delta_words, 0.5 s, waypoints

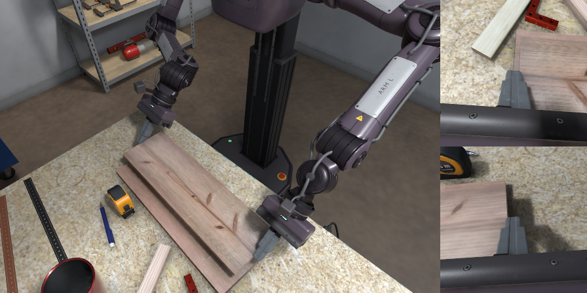R -228 642 602, -50 73 -47, -67 1 74, 0. L 86 643 263, -52 73 -45, -67 -1 75, 0. Camera 705, 0 75 67, 100 0 0

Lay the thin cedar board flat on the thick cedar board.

R left 14 down 22 near 36 tipnear 1 ccw 1 tipright 1 L left 33 down 23 near 23 cw 1 tipleft 1 open 1
